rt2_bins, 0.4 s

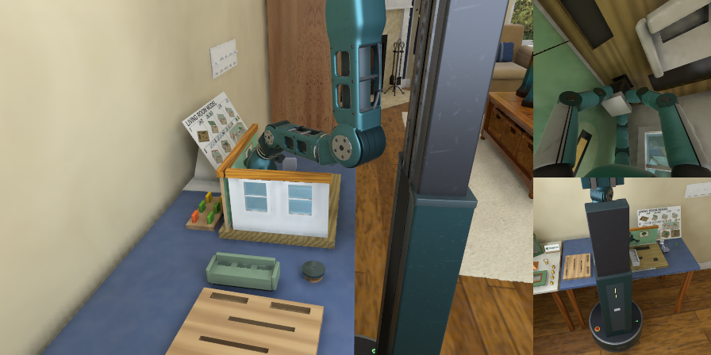R 327 -183 84, 27 10 -96, -48 88 -4, 29, tips 0 -25 153, 12 7 148, -25 15 153. Base. Camera 87 760 631, 18 -88 -44, -98 -18 -5

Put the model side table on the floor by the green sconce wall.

0 128 129 122 129 127 129 231 128 128 128 128 128 128 128 128 128 128 128 128
